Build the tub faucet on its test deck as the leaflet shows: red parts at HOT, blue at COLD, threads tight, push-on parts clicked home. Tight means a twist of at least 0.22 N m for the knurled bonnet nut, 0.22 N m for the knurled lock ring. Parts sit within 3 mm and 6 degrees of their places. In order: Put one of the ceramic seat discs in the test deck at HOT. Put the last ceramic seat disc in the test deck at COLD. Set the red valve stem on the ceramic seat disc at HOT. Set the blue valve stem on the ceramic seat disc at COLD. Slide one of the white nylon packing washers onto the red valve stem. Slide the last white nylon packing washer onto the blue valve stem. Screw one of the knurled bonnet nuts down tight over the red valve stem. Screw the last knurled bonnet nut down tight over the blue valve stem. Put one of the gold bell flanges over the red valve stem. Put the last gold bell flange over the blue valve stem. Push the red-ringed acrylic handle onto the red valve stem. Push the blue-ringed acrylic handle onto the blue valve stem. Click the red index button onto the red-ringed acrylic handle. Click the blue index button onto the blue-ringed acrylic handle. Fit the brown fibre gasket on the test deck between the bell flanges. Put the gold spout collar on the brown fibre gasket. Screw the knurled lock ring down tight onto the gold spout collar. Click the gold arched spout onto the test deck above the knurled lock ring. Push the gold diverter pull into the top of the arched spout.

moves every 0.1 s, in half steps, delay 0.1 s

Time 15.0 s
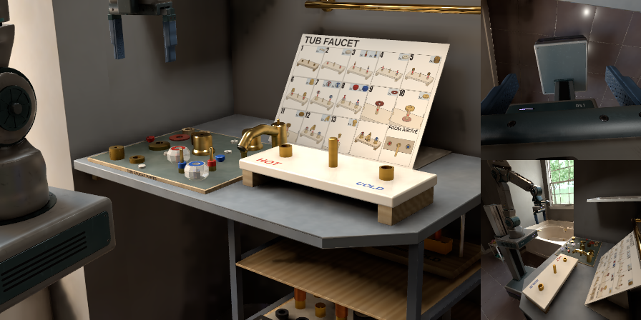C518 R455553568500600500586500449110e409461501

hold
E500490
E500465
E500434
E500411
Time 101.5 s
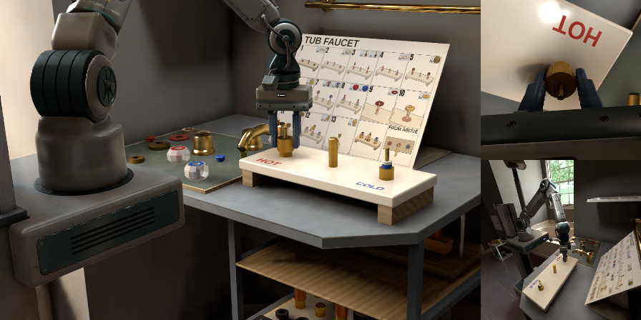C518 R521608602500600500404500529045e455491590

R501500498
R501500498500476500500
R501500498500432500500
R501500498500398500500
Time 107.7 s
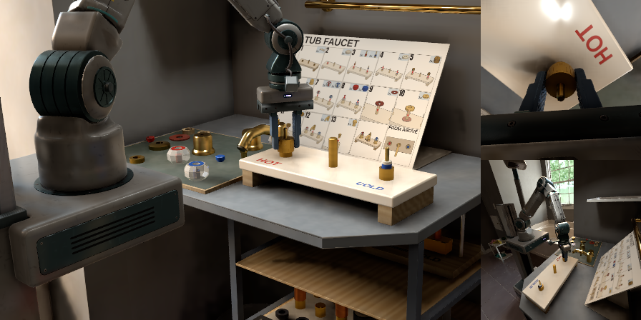C518 R521608601500600500400500501034e458489588

R500500500499610502500
R500500500500572500500
hold
R500500500500492500500
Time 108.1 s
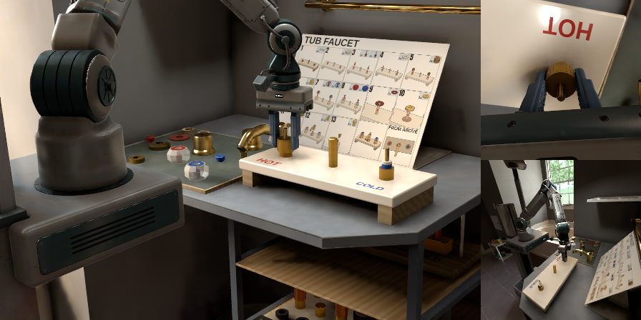C518 R521608601500600500414500550034e454492592

hold
hold
hold
hold
R500500500500508500500
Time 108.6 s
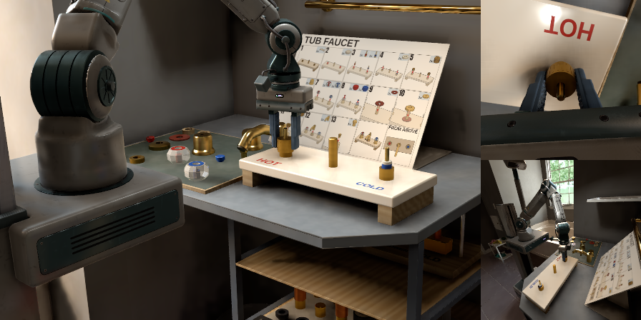C518 R521608601500600500411500546034e455492592

R500500500500516500500
R500500500500520500500
R500500500500518500500
R500500500500512500500
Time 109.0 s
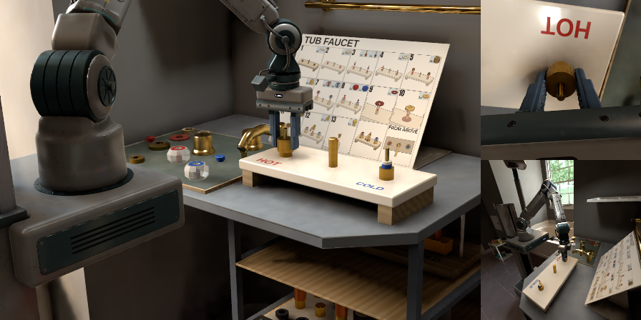C518 R521608601500600500416500555034e454493592

hold
R500500500500504500500
hold
R500500500500504500515
hold
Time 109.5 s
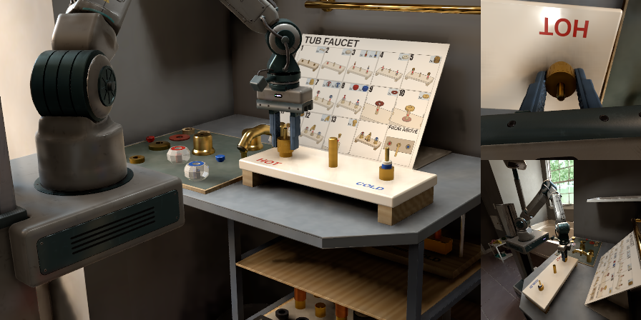C518 R521608601500600500417500556034e454493592

hold
hold
hold
hold
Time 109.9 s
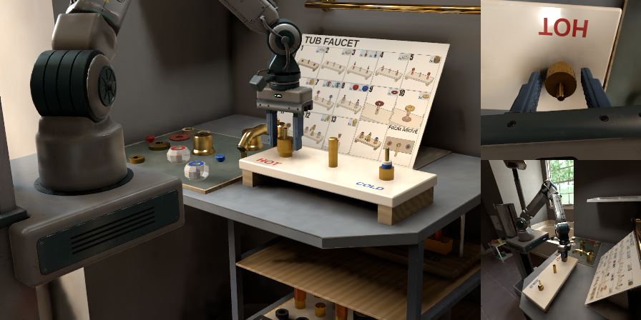C518 R521608601500600500418500558049e454493593

R501472498
R497442500500498500500
R484422508500488500500
R469428514500476500503
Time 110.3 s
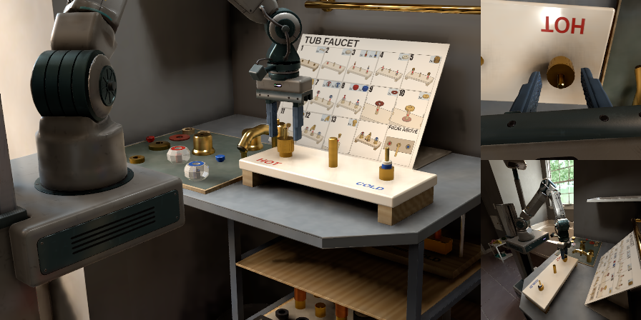C518 R520599602500600500417500555049e450488589

R458454521500468500500
R452484523499462502500
R448504525499460502500
R448512525500460500500
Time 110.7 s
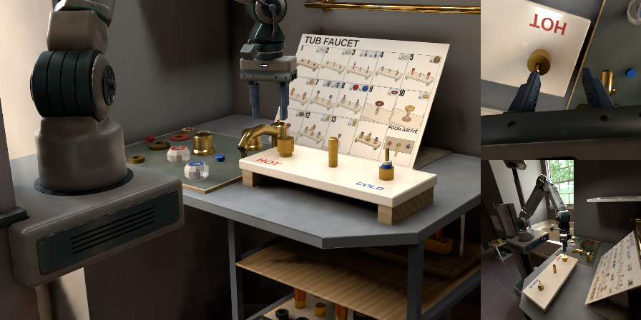C518 R511593606500600500405500532052e443482584

R448510525500460500500
R449510524500458500500
R449510526500460500500
R449512526500460500500
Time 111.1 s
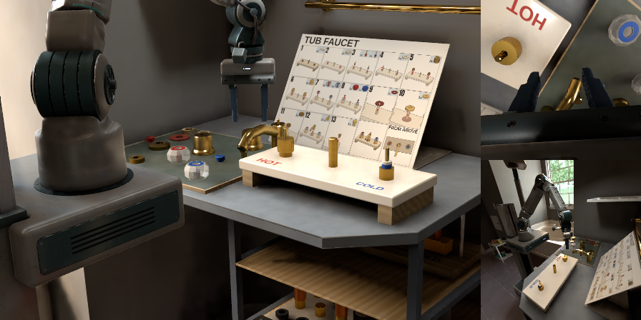C518 R500596612500600500400500504052e439480582

R448510525500460500500
R448510525500460500500
R448510525502460501500
R449510524502460501500
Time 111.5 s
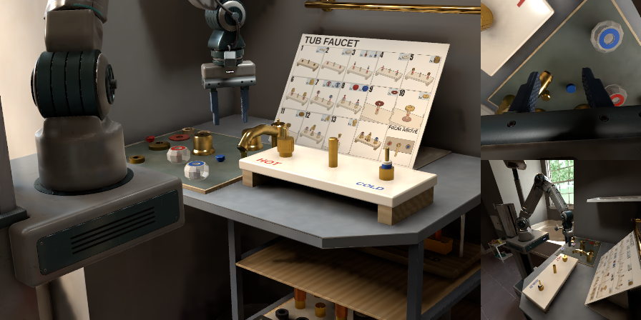C518 R490598617500600500403500476052e436479581

R450510525500460500500
R448510525500460500500
R449512526500460500500
R449512526500460500500
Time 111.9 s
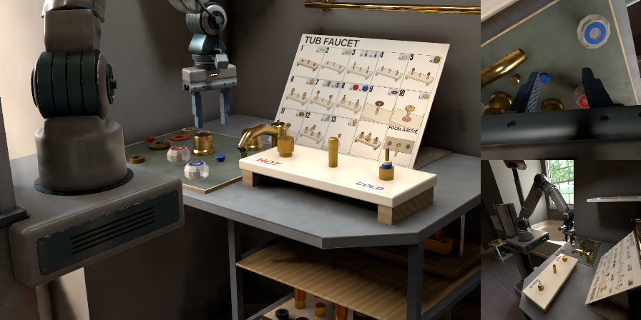C518 R479600622500600500414500449052e433479581

R448510525500458500500
R448510525500458500500
R449510524500460500500
R450510525499460502500
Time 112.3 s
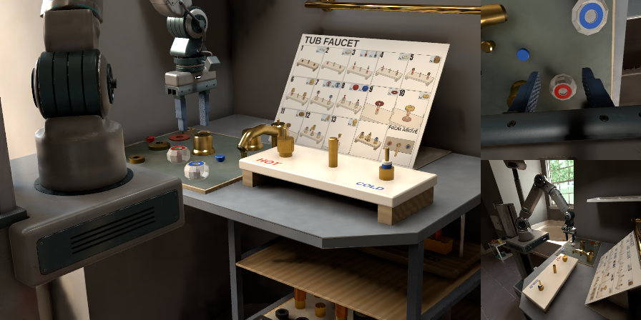C518 R469602627500600500432500426052e430479581

R449510526499460502500
R449510526500460500500
R448510525500460500500
R448510525502460501500
